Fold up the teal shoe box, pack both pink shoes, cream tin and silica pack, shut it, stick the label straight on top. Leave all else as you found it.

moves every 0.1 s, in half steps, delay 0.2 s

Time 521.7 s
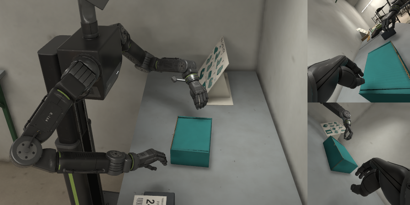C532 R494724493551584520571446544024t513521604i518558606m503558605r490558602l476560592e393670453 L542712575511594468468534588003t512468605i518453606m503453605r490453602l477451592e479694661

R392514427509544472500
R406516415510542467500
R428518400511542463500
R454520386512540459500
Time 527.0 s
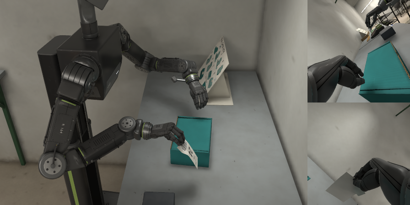C532 R520696497573565478565425495000t513534604i519542605m504543605r490540601l477540592e406695467 L542712575511594468469534589003t512468605i518453606m503453605r490453602l477451592e480694661

R515518635503502467500
R503528634502494468500
R497534632500488470500
R494538629502484471500
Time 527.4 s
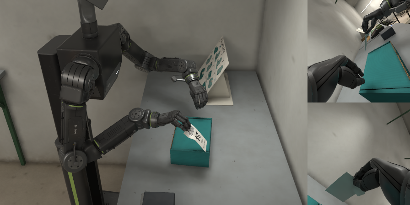C532 R527697520582551474551414490000t513534604i519541605m504543605r490540601l477540592e415711493 L542712576511594468469534589003t512468605i518453606m503453605r490453602l477451592e480694661

R493536624501482473500e535510530
R493526588500486480500
R496514545
hold
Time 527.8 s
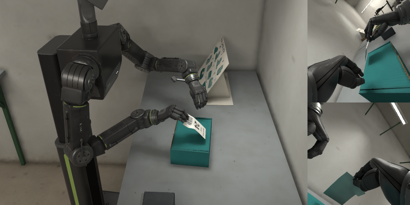C532 R526703543591537481536407493000t513534604i519542605m504543605r490540601l477540592e418714505 L542712576511594468469534589003t512468605i518453606m503453605r490453602l477451592e480694661

hold
hold
hold
hold
